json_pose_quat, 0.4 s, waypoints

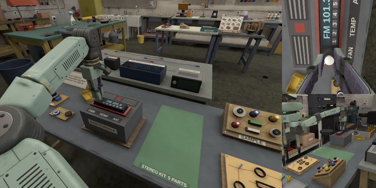R 657 378 191, 0 0 -100, -100 9 0, 19. Base. Camera 239 28 545, 78 26 -58, 32 -95 0
{"arm": {"position": [0.657, 0.378, 0.191], "rotation": [0.002, 0.675, -0.738, -0.001], "gripper": 0.019}, "base": [0.000, 0.000, 0.000]}

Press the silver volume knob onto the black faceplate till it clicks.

{"arm": {"position": [0.657, 0.378, 0.186], "gripper": 0.010}}
